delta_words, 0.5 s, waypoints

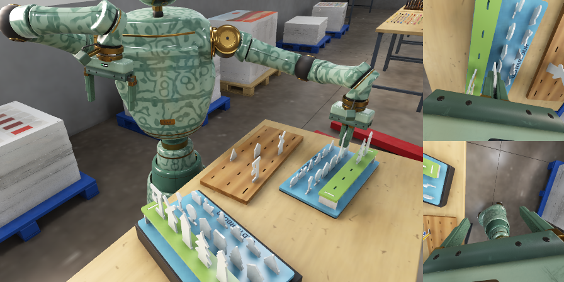R -286 315 748, -16 99 -3, -96 -15 25, 110. L 404 492 789, -2 100 1, -74 -2 68, 3. Base. Camera 627, -2 52 86, 100 3 0

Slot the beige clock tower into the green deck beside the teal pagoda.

R right 0 tipaway 0 L right 23 down 19 near 39 cw 1 tipright 1 close 3 B500500500
